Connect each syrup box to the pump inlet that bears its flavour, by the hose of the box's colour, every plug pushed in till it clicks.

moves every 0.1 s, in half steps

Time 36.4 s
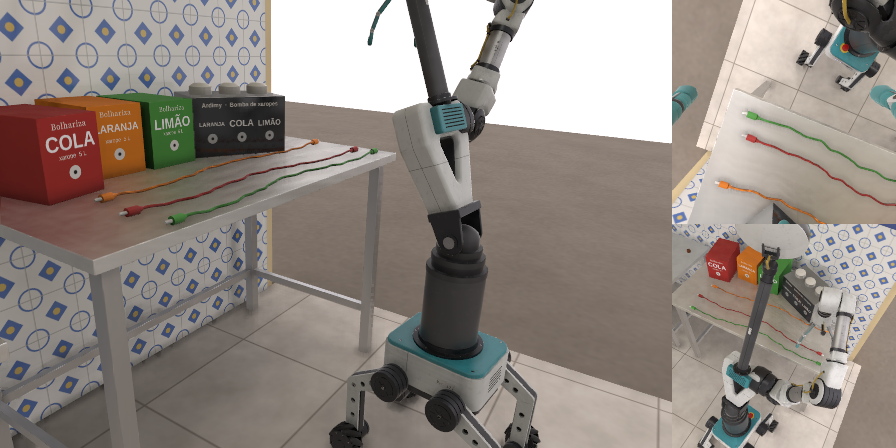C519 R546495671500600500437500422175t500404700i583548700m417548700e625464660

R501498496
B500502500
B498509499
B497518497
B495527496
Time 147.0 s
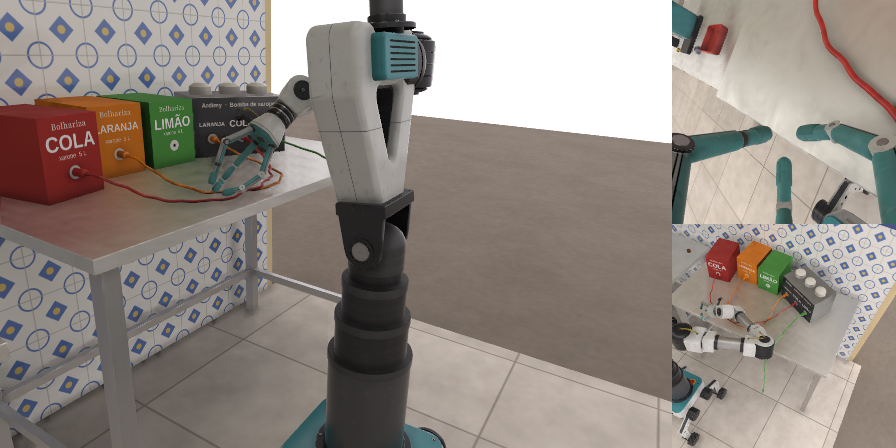C519 R435573520445563444544578545027t500480700i518510700m483510700e546508608

hold
hold
hold
hold
hold
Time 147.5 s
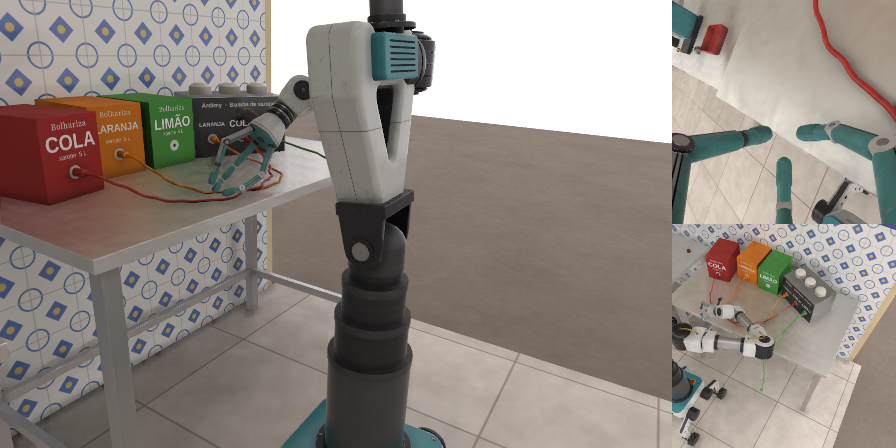C519 R435573520445563444544578545027t500480700i518510700m483510700e546508608

hold
hold
hold
hold
hold
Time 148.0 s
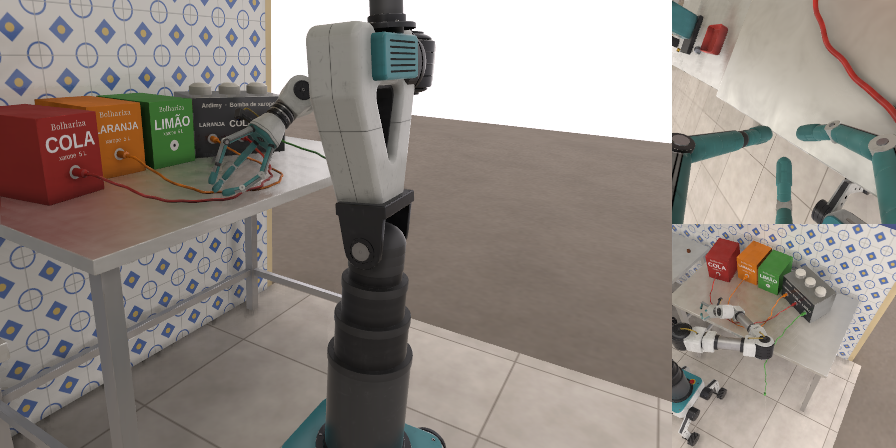C519 R435573520445563444544578545027t500480700i518510700m483510700e546508608

hold
hold
hold
hold
hold
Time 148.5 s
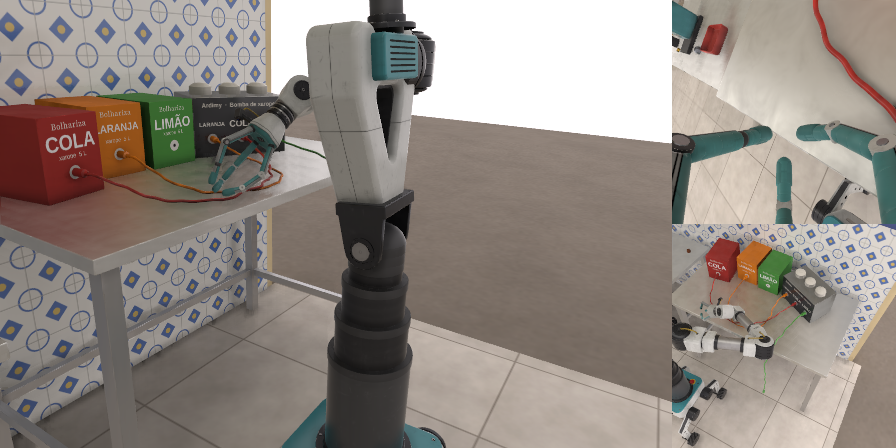C519 R435573520445563444544578545027t500480700i518510700m483510700e546508608

hold
hold
hold
hold
hold
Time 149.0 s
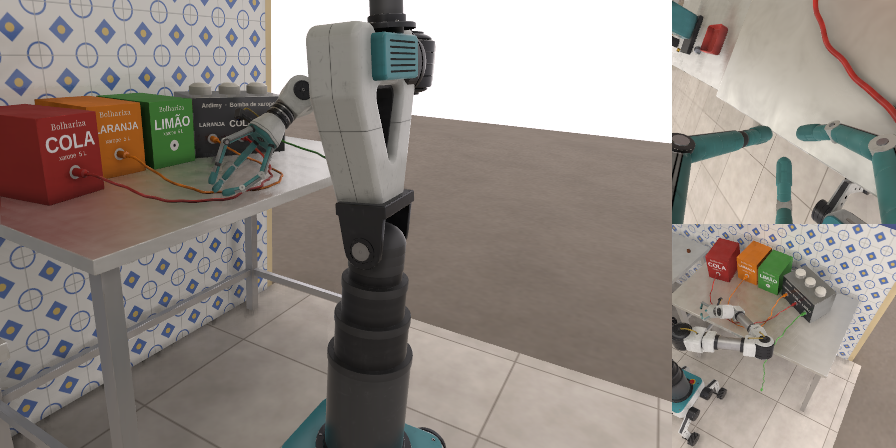C519 R435573520445563444544578545027t500480700i518510700m483510700e546508608

hold
hold
hold
hold
hold
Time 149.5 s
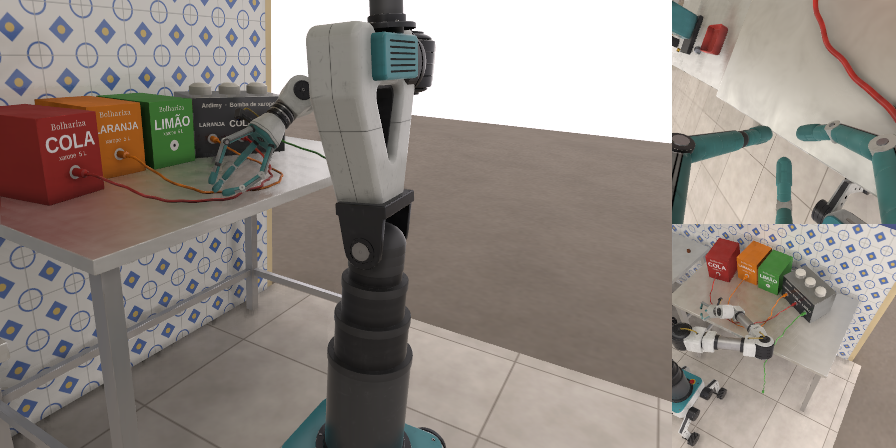C519 R435573520445563444544578545027t500480700i518510700m483510700e546508608

hold
hold
R524496521504498499500
R549494551508498497500
R573492575509498497500
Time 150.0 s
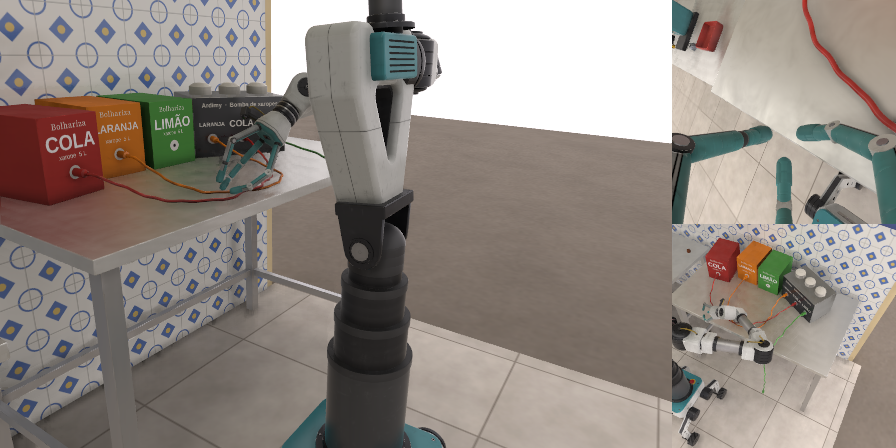C519 R439572525446565446544576547027t500480700i518510700m483510700e552508607

R586492585509498495500
R591496588511496494500
R594500585513496494500
R598508579515496495500e620498430
R601516574516496492500e611502427
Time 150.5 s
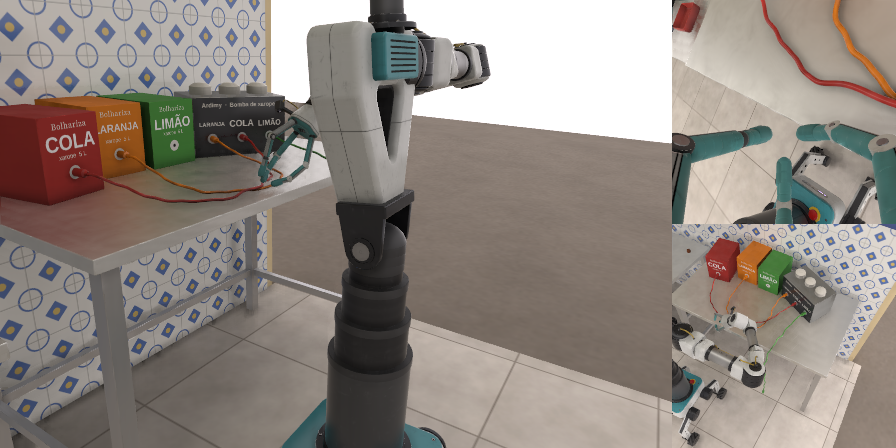C519 R458573543449570450545571554027t500480700i518510700m483510700e581507595

R603526569518494492500
R602532565522494490500
R601542561526494489500
R594550561528494489500
R586560562531492485500e545494453
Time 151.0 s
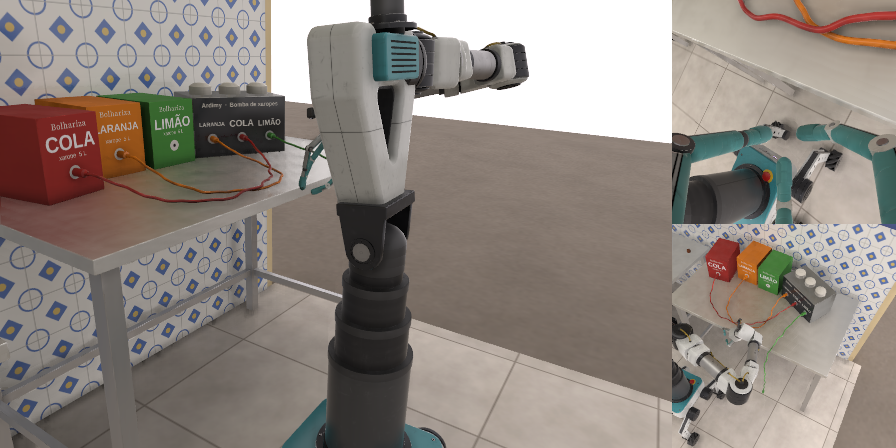C519 R482583560457582463547556568027t500480700i518510700m483510700e599506580

R576570563537490483500
R563578561540490482500
R551582559542490482500
R539584554542490482500
R532586552543490483500e477500525
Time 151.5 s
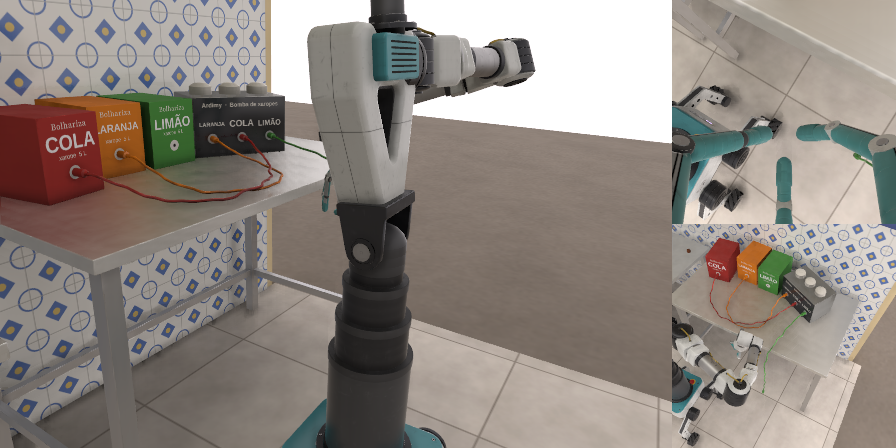C519 R495602575470594486547527584027t500480700i518510700m483510700e601504577

R530586551543490483500
R529586549543490483500
R529586547543490483500
R527586548543490483500
R523580545539490485500
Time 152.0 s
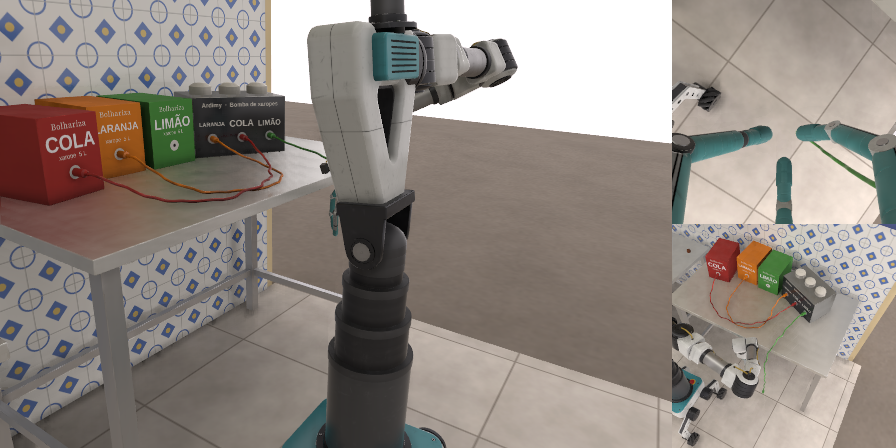C519 R502622589481597514541495591027t500480700i518510700m483510700e593505586

R522570539535492486500
R515546525
R508520510513498496500
hold
R501498497
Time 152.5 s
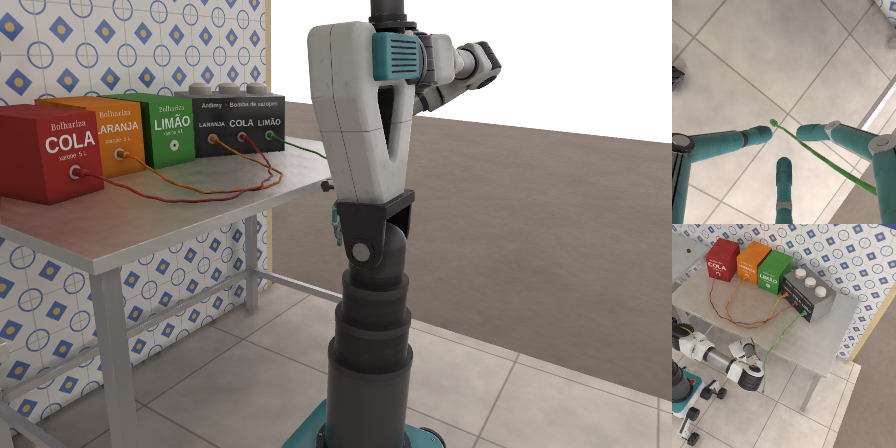C519 R505629594485595527538481591027t500480700i518510700m483510700e585507592

hold
hold
hold
R499534496504502492500
R499574496510504486500
R496610495515506480500
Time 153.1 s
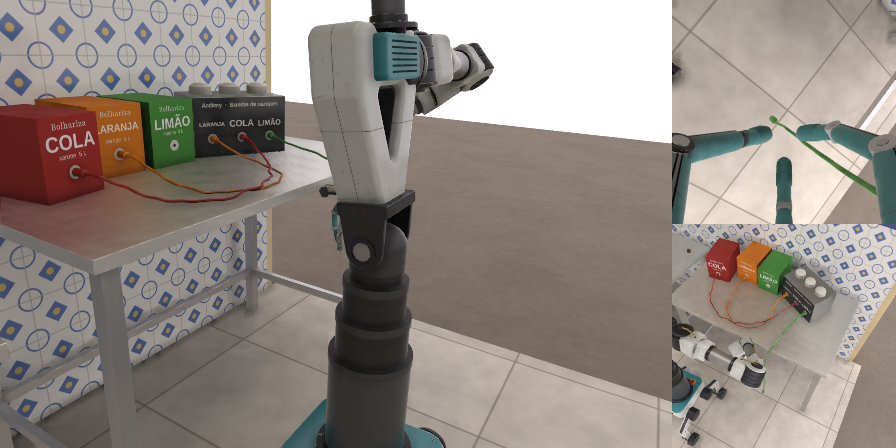C519 R505633594488595528538479590027t500480700i518510700m483510700e578509597

R497626492518508477500
R497632491518510477500
R497634491519510475500
R497636492519508475500
R501636496518508477500e351618478
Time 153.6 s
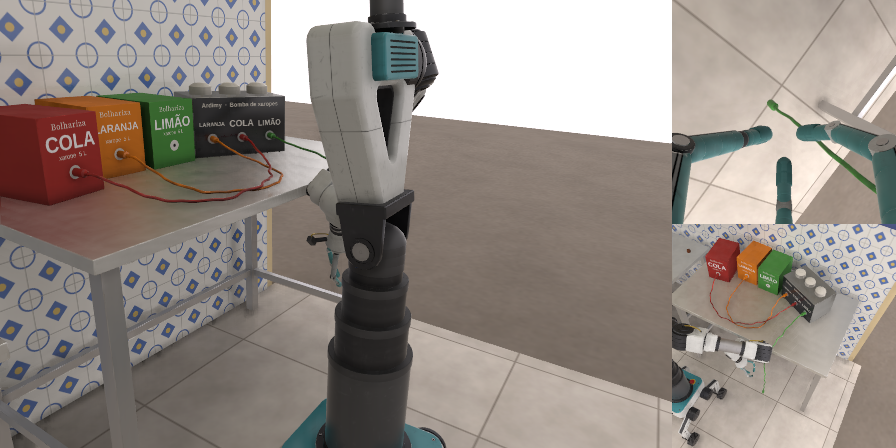C519 R506664594508591541538459583027t500480700i518510700m483510700e538529607

R504634505515508480500e380612464
R510630518513506483500e407604455
R517626532510504486500e435594452
R521620544508504491500e454586452
R522606546506504494500
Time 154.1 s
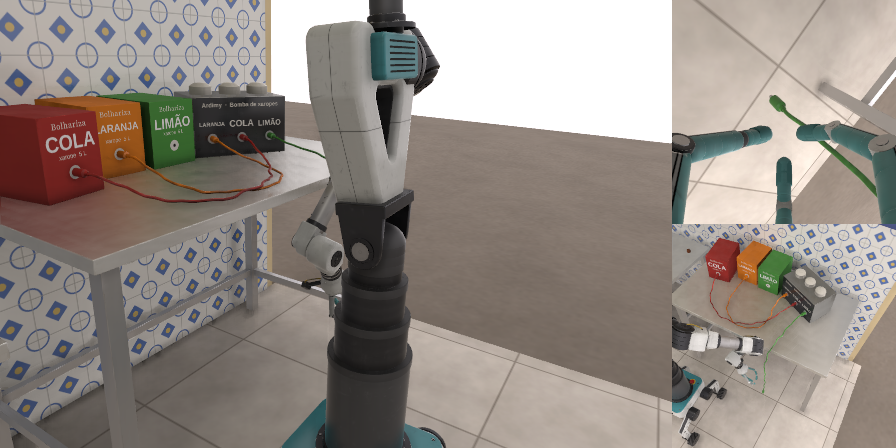C519 R509693599522585549535447577027t500480700i518510700m483510700e518551597

R520588542504502494500
R513554527
R506524513
hold
hold
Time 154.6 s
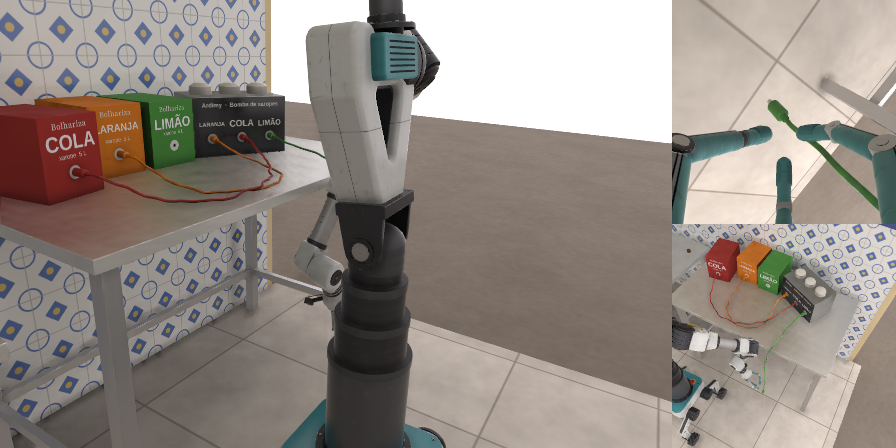C519 R512705605524583550535444575027t500480700i518510700m483510700e515560592

hold
hold
hold
R502498499
R501498502
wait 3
R505516509501500502500
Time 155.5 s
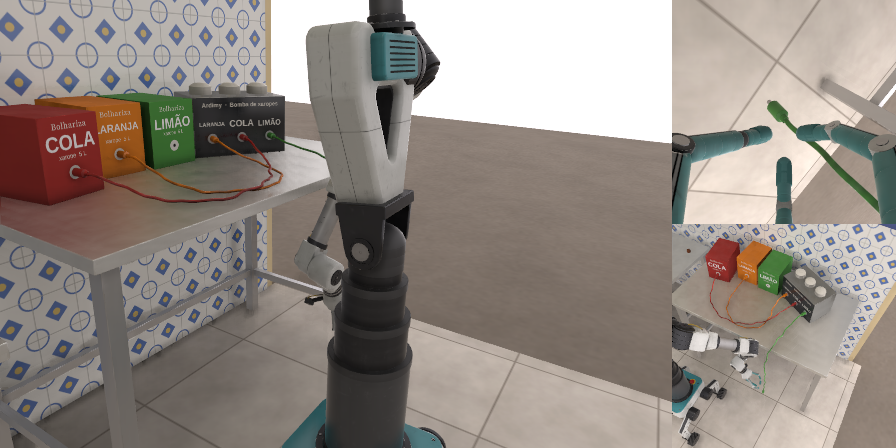C519 R512705606524583550535444575027t500480700i518510700m483510700e515560592

R511536520501500504500
R518554528499500504500
R516556530500500506500
R516550528
R512544523499500504500
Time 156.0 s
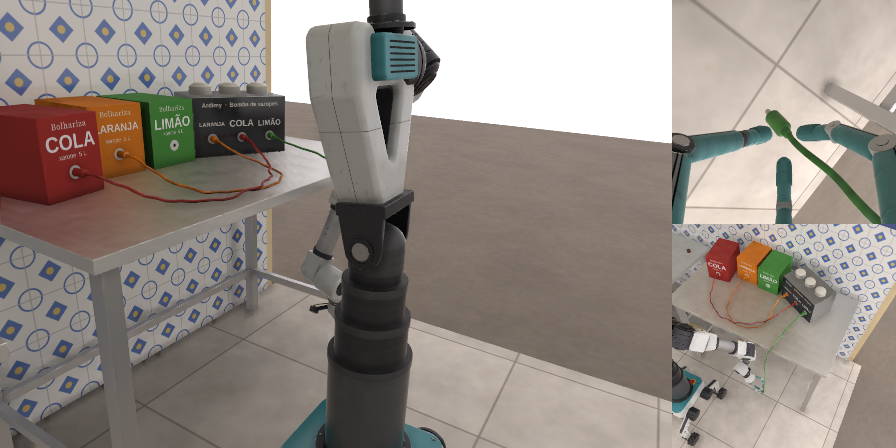C519 R515715611522584550537445575027t500480700i518510700m483510700e515567587

R509534520
R508526516
R506514511
hold
hold
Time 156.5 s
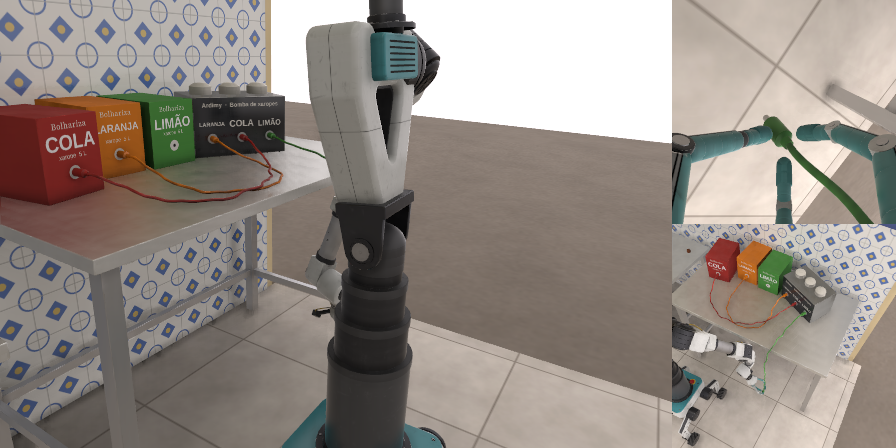C519 R516721615521584550537446575027t500480700i518510700m483510700e515571583

hold
R500500500
R501502502500498500500
R501502502
R501500502
hold
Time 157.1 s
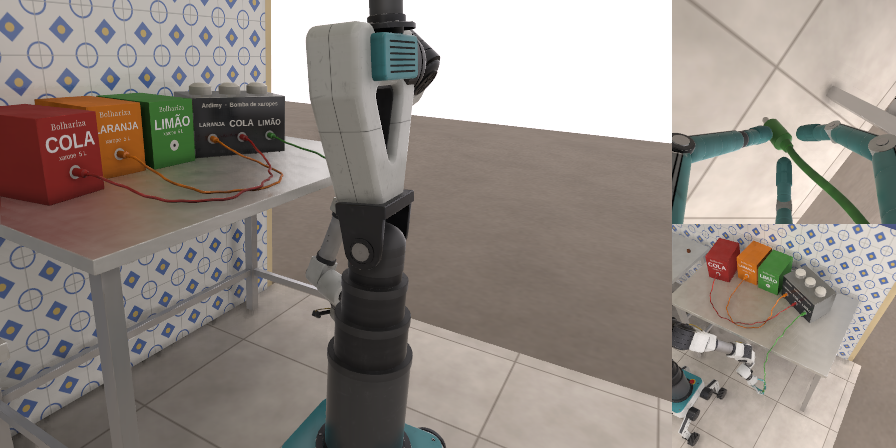C519 R516722615521584550537446576027t500480700i518510700m483510700e515572582

R502498499
hold
Rt500506500i495497500m505497500
hold
Rt500506500i495497500m505497500
Rt500506500i495497500m505497500
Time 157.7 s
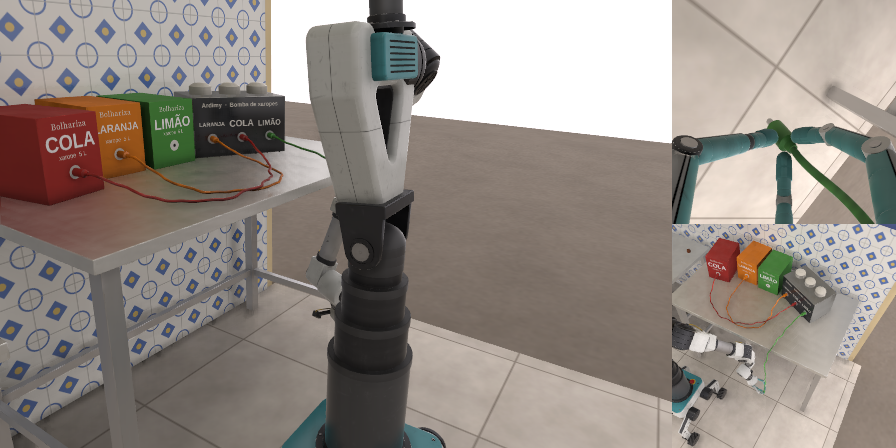C519 R516722615521584550537446576014t500487700i512507700m488507700e515572582

Rt500506500i495497500m505497500
Rt500506500i495497500m505497500
R498488494t500503498i496498498m504498498
R496474489t500506497i491495496m509495496
R492460484t500511496i486492494m514492494
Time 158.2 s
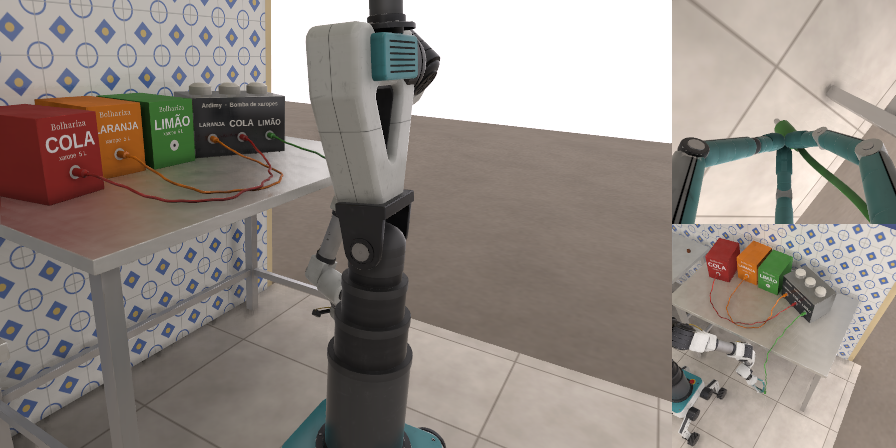C519 R516721614521584550537446576001t500494698i506503698m494504698e515570583

R490450478t500511497i487493495m513492495
R490446476t500499501i501501501m499501501
R490448476t500502501i498499501m501499501
R492458482m502498501
Ri496498500
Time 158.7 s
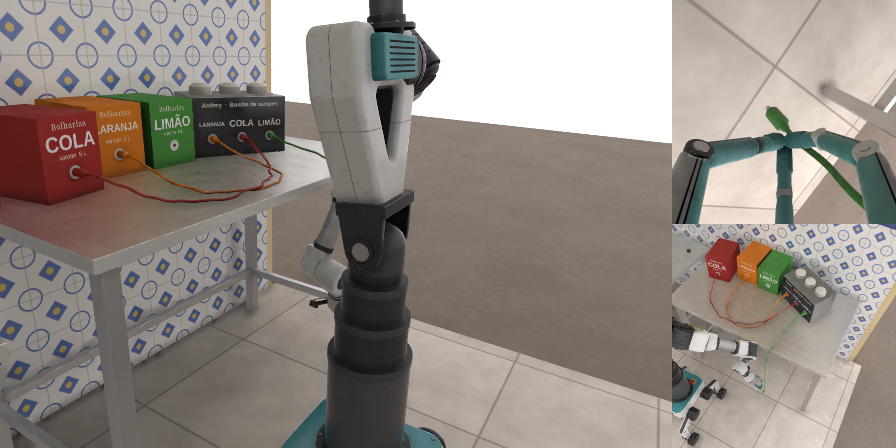C519 R514710610520584550537446576000t500495700i506504700m494504700e517562590

Rt500505498i496497498m504497498
Rt500509496i490494495m510494495
Rt500513495i485491493m515491493
Rt500513495i485491493
hold
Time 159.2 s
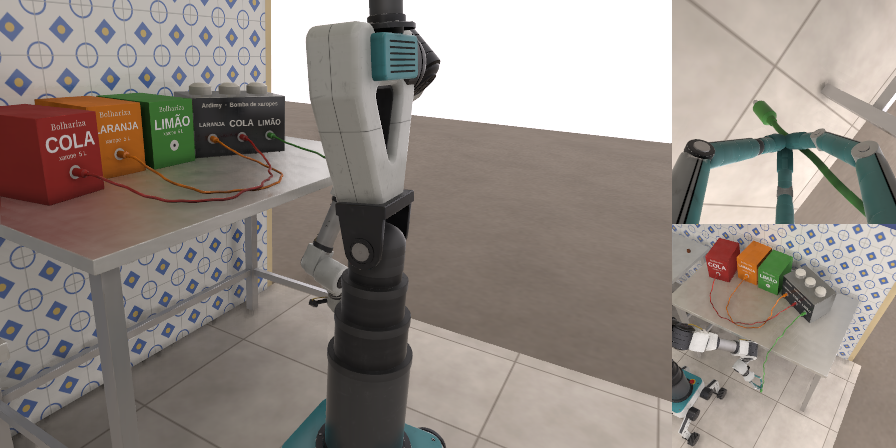C519 R514710610521584550537446576000t500497699i505504699m496504699e517562591

hold
hold
hold
hold
hold
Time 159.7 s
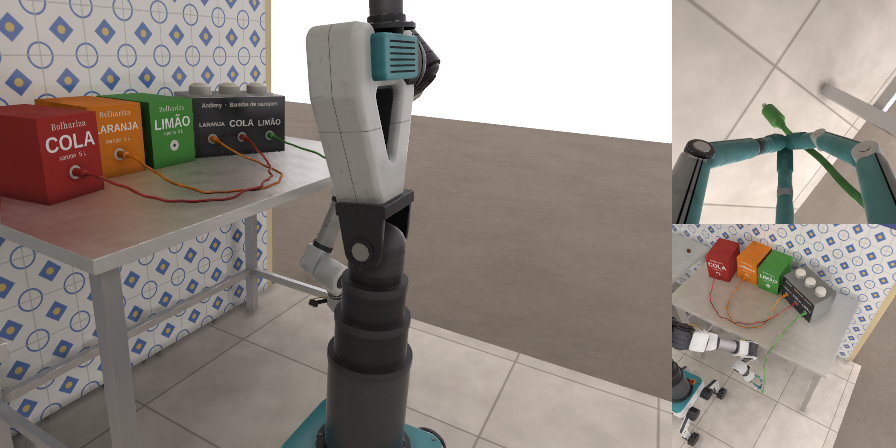C519 R514710610521584550537446576000t500497699i505504699m496504699e517562591

hold
hold
R502498499498500501500
R504512505491502505500t500508496i489493495m510493495
R507524515482504508500t500495499i502500498m498500498
R511536521477504512500t500481500i514507500m485507500
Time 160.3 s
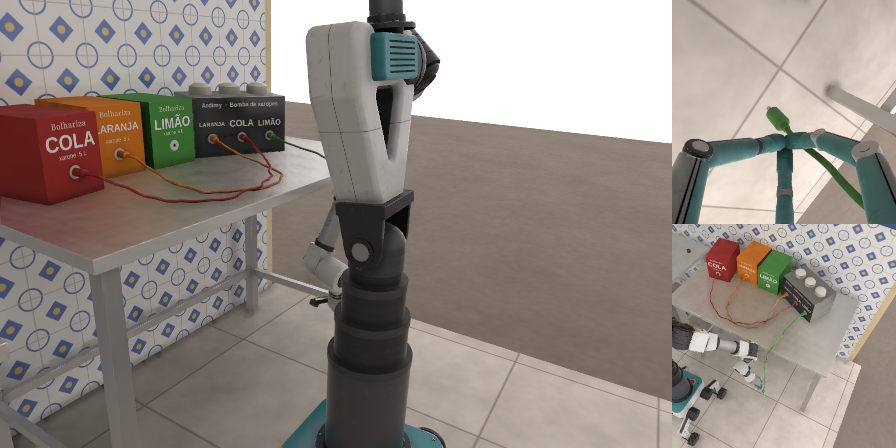C519 R514712610519587546538450578000t500495699i505503699m495503699e519562591

R511538521477504512500t500479501i518510501m482510501
R511540520480502511500
R508538518486502509500
R506536517491502505500i502501500
R507534515495500504500
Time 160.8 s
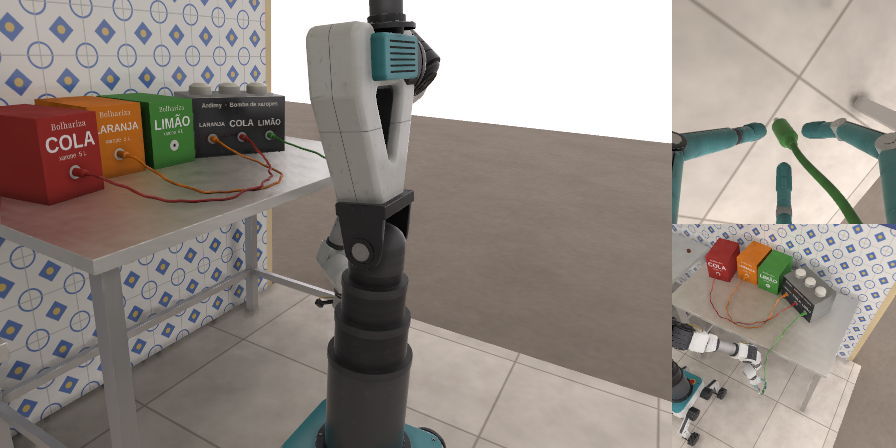C519 R516722614515593533543464583039t500474700i523513700m477513700e521565589

R506520511497500503500
hold
R500498500
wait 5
R503496497
hold
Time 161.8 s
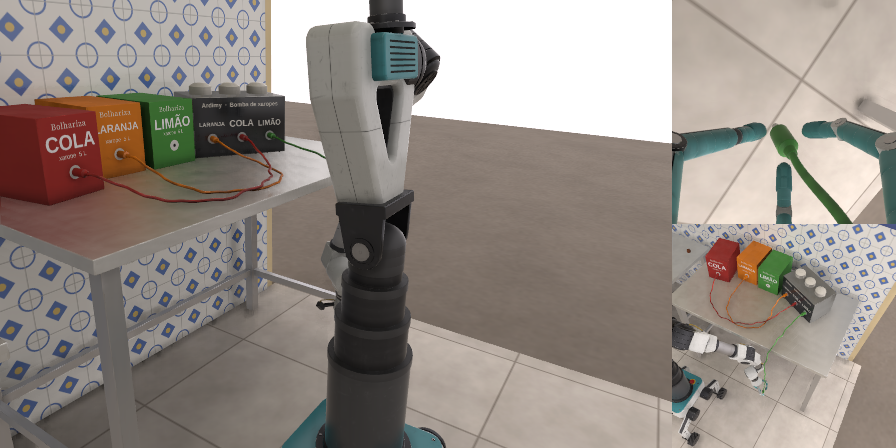C519 R516725615513594532544466583039t500474700i523513700m477513700e521568586

hold
hold
R499494496
R499492496t500504500i497498500m503498500
Rt500506500i495497500m505497500
Rt500506500
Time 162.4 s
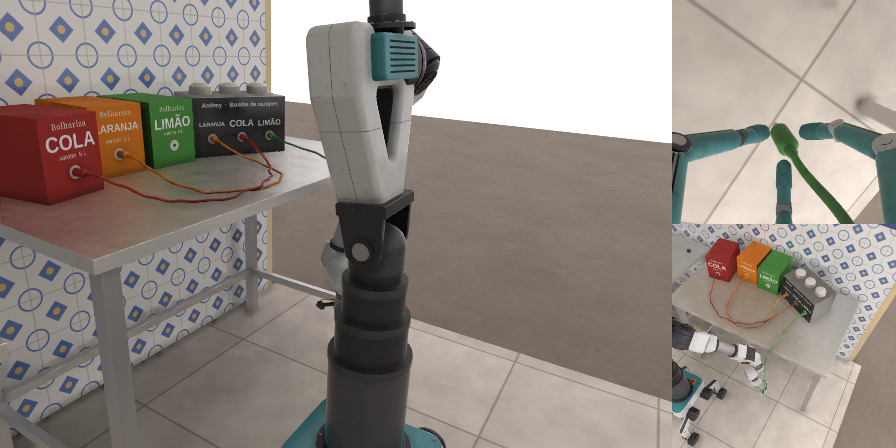C519 R516725615513594532544466583031t500479700i519511700m481511700e521567587

Rt500506500i495497500m505497500
Rt500506500i495497500m505497500
Rt500506500i495497500m505497500
Rt500506500i495497500m505497500
Rt500502499i498499499m501499499
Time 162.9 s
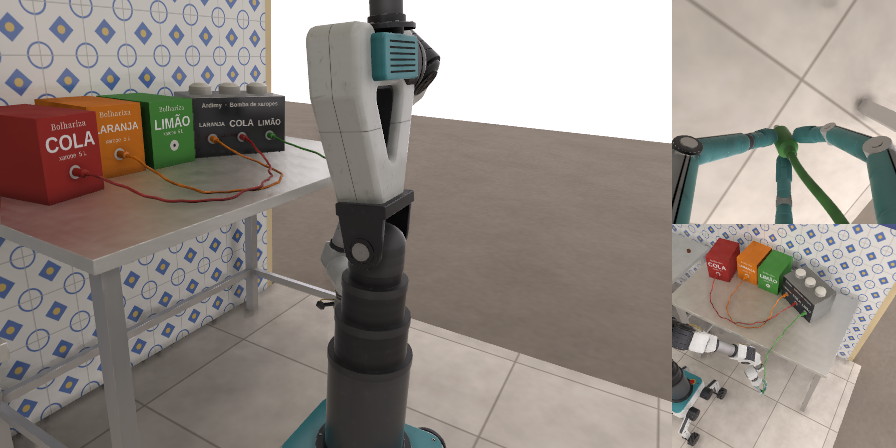C519 R516724615513594532544466583018t500486700i514508700m486508700e521567587

Rt500508497i490494496m510494496
Rt500514494i481489492m519489492
R499492498t500519492i475486488m526486488e494498500
R497472492i475486489m525486489
R493448485t500517494
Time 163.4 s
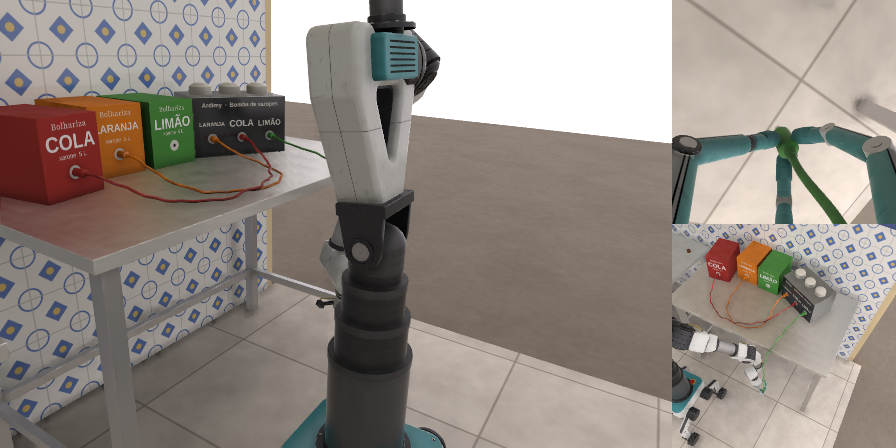C519 R516722615513594532544466583014t500489698i513507699m487507699e521566588

R494432481
R493430479i475487489
R495450485
R497472491
hold
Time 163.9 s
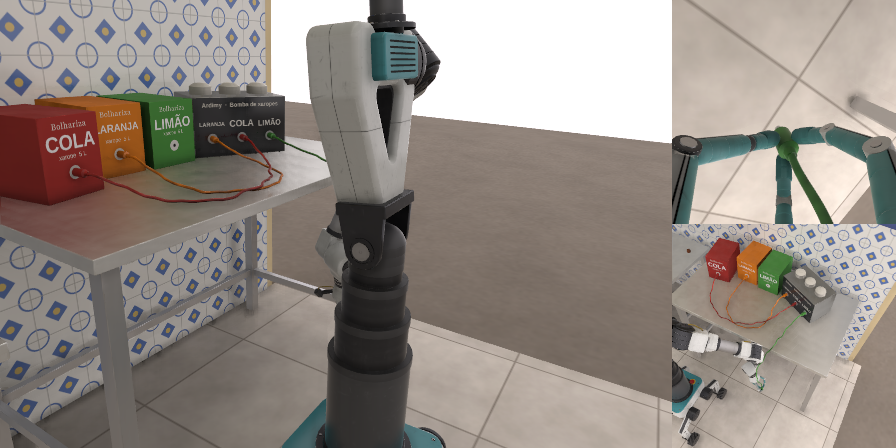C519 R514712612513594532544466583014t500489698i513507699m487507699e524556595

hold
hold
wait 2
Rt500516494m526487489
R500498500
hold
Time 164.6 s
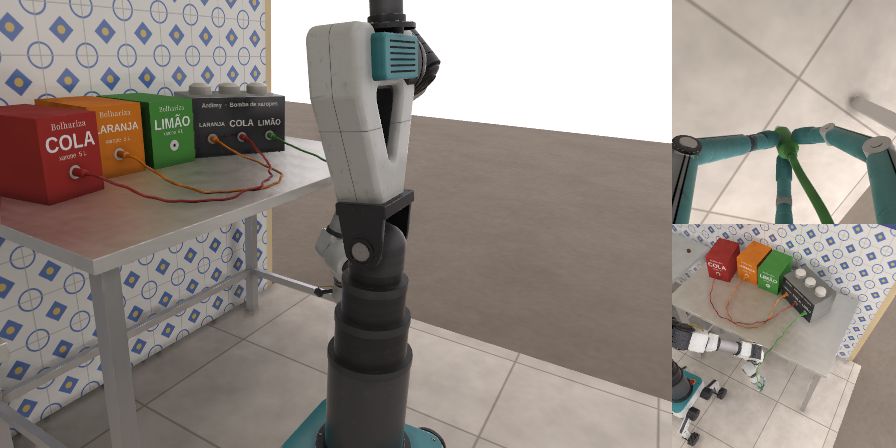C519 R514712612513594532544466583014t500489698i513507699m487507699e524556595

hold
Ri474488489
hold
hold
R496464480494508506500
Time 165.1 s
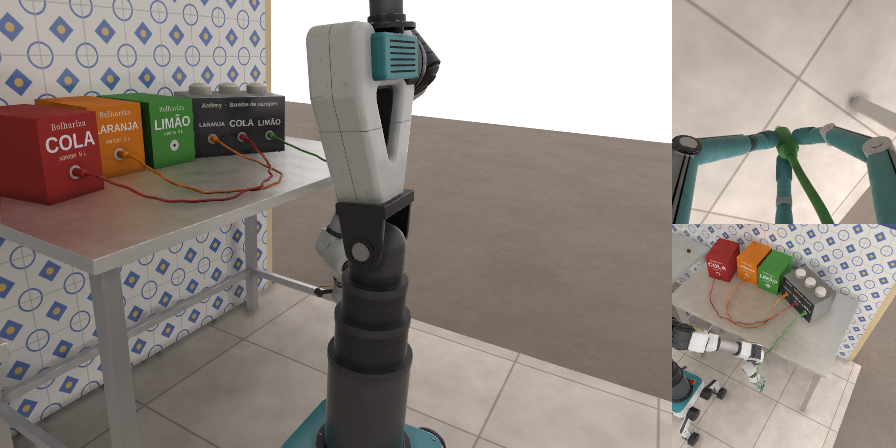C519 R514712612513594531544466583014t500489698i513507699m487507699e524556595

R491432461485514513500
R487400448479522520500
R485390437475524521500e579404541
R485382436474526523500e585402533
R484380434472526524500
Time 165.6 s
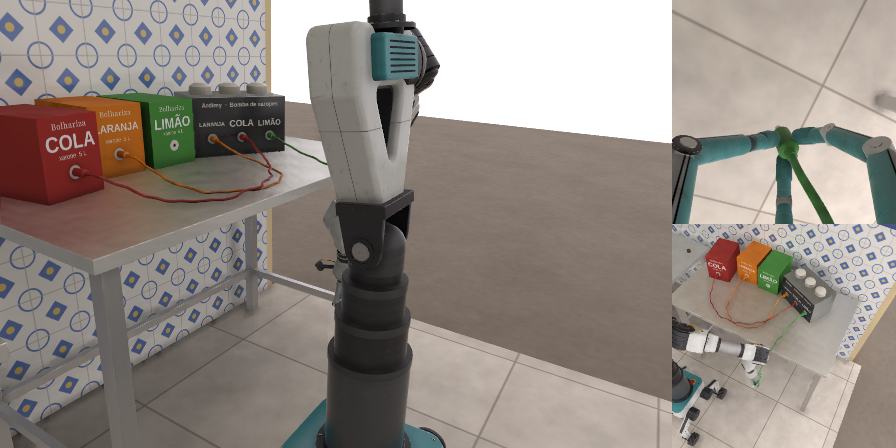C519 R510691599503599515561487578014t500489698i513507699m487507699e539539603

R487378435472524524500m527488488
R485378437472522524500
R485378442474520523500
R485376448474520523500t500515495i474488489m526488489
R485374450475518525500
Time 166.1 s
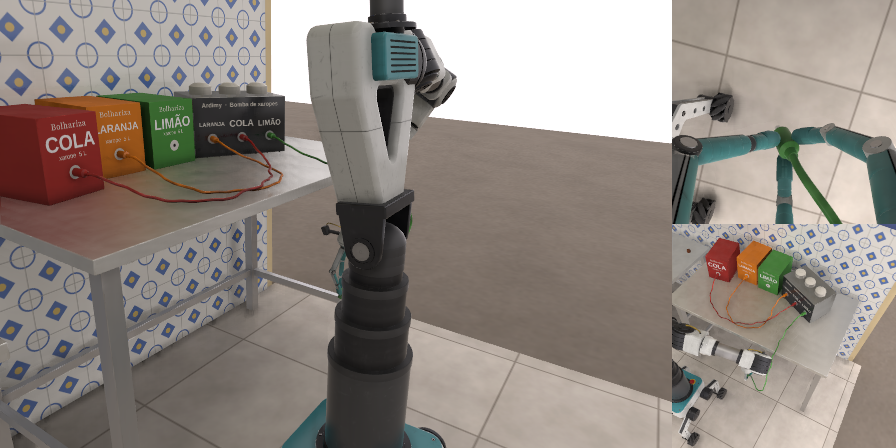C519 R507667587488599498572510569014t500489698i513508699m487508699e561520603

R487372454475514525500
R486372458477512525500
R485370463477510525500
R487370467479508524500e599440437
R488368470479506526500t500514495i473489488m526488488e598448427
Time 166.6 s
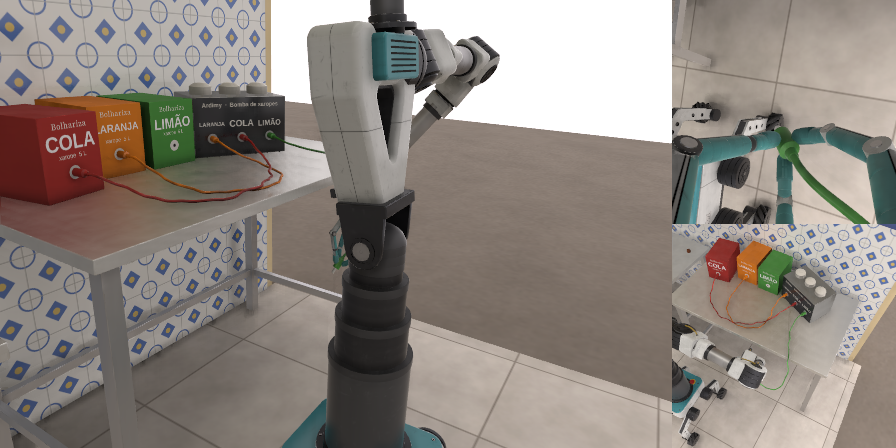C519 R503639578470594483574534558014t500490698i513508699m487508699e584504593

R487368473479504526500e592456423
R487368475479504526500e588470416
R484368478481502525500
R487366479481502525500
R487366479481502525500
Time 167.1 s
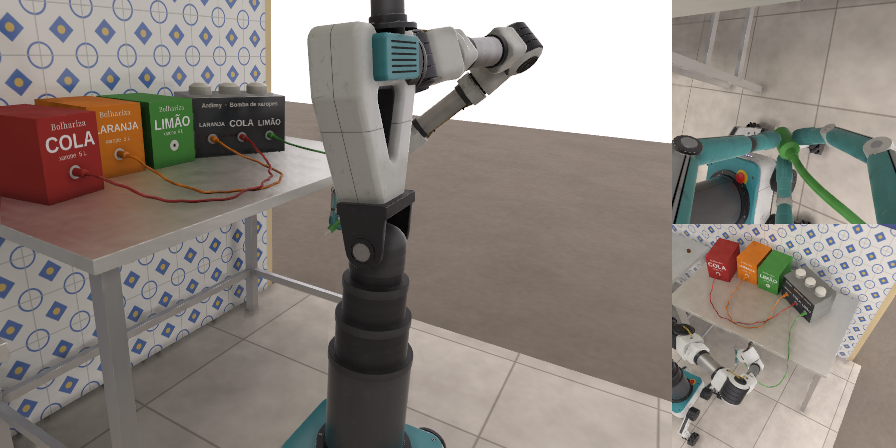C519 R499607572451582471567557549014t500490698i513508699m487508699e603496575

R487368479481502525500
R484368482481502525500t500513496m528489488e551508426
R480370485481504525500
R466376492482510527500
R449386500484518528500
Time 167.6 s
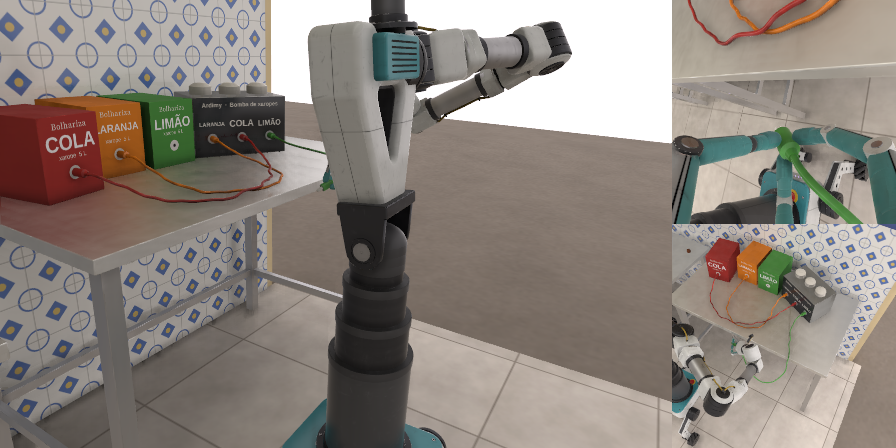C519 R492578569436567463556574537014t500490698i513508699m487508699e613495560

R427408514488526527500
R410430526490534527500
R398454534493538523500
R391474539496542520500
R387486542498544520500t500512496i472489488m529490487
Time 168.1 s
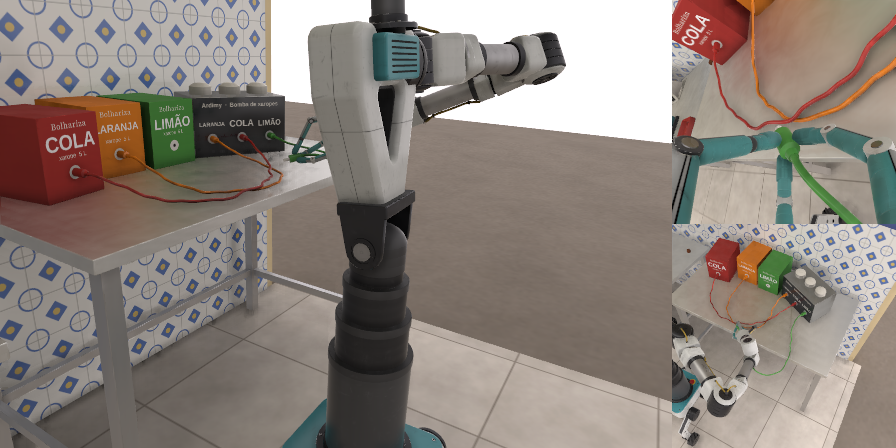C519 R473566576419553477549584520014t500490698i513508699m487508699e612501562

R386492543500544519500
R386494544499546517500
R386494544501546516500
R384494545501546515500
R382496546501546515500t500511497
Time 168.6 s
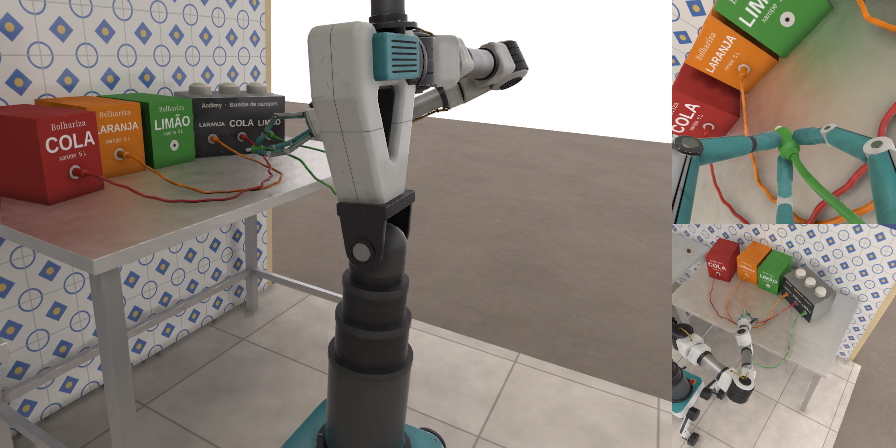C519 R447564588409542505542591504014t500491698i513508699m487508699e598506581

R379498547499544515500
R377502550501542515500
R378506551500538513500
R379512555501536510500
R382516556500534506500e339518560
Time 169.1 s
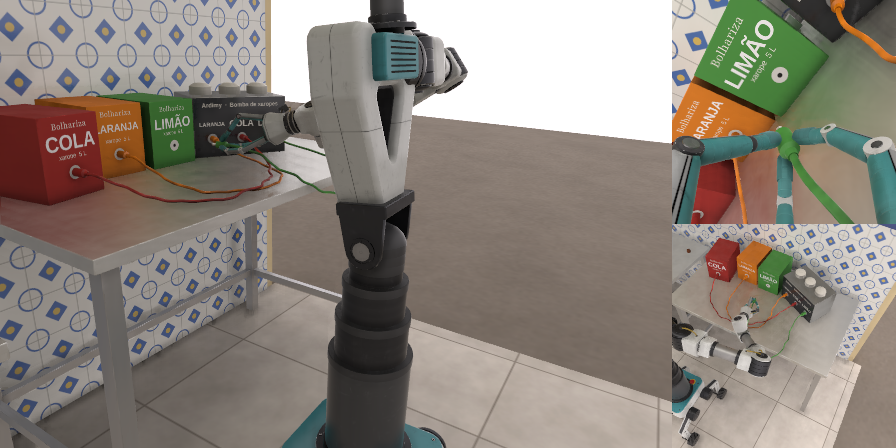C519 R419565603412533533532594491014t500491698i513508699m487508699e567511602

R382518558500532506500
R386518557499528504500
R394520555499524504500
R412520546499518503500t500510497i471490488
R434518535
